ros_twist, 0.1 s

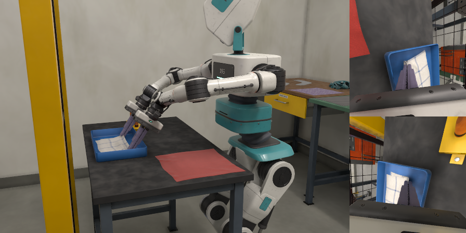R 557 -295 826, 58 -2 -82, -82 2 -58, 2. L 561 -63 825, 57 -1 -82, 82 -1 57, 2. Base. Camera 812 1323 1313, -31 -92 -24, -95 32 -1

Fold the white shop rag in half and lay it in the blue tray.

right_twist: {linear: {x: 0.000, y: 0.000, z: 0.000}, angular: {x: 0.00, y: 0.00, z: 0.00}}
right_gripper: {position: 0.022}
left_twist: {linear: {x: 0.000, y: 0.000, z: 0.000}, angular: {x: 0.00, y: 0.00, z: 0.00}}
left_gripper: {position: 0.022}
cmd_vel: {linear: {x: 0.000, y: 0.000}, angular: {z: 0.00}}
